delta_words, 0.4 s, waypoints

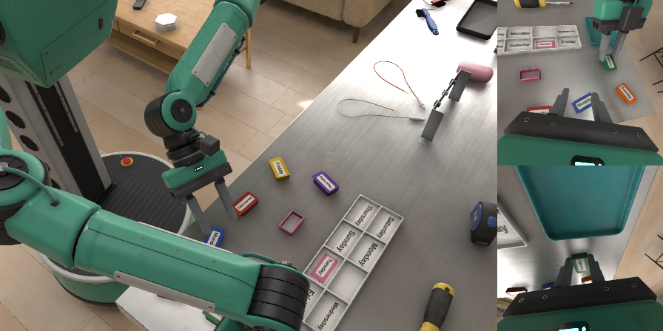R -40 709 270, -33 91 23, -56 1 -83, 30. L -62 662 435, 38 74 -55, -83 1 -56, 44. Camera 727, -1 76 65, 100 1 0

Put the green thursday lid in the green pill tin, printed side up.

R up 13 away 1 cw 1 close 7 L left 7 up 1 near 27
